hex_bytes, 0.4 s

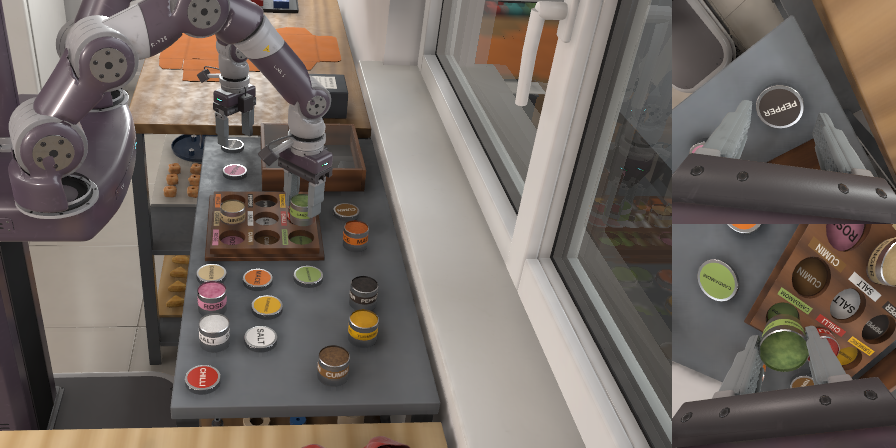R -15 792 1266, -1 100 1, -76 -1 65, 48. L -190 858 1666, 0 100 0, 64 0 77, 70. Base. Camera 893, 3 55 83, 100 -6 0

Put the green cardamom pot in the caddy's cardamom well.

8257F2986800800800982800800800800800800416800800800
